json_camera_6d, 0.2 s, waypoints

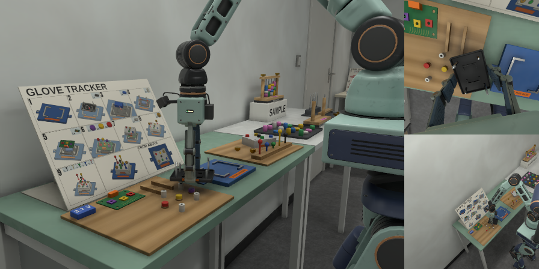R -23 87 848, 0 98 19, 12 -19 98, 79. Base. Camera 1147, 1 -98 -22
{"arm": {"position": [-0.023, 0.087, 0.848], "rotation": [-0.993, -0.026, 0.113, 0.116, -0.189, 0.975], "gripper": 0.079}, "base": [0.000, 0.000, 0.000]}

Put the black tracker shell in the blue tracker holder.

{"arm": {"position": [0.010, 0.075, 0.905], "rotation": [-0.945, 0.067, -0.319, -0.326, -0.174, 0.929], "gripper": 0.068}, "base": [0.000, 0.000, 0.000]}
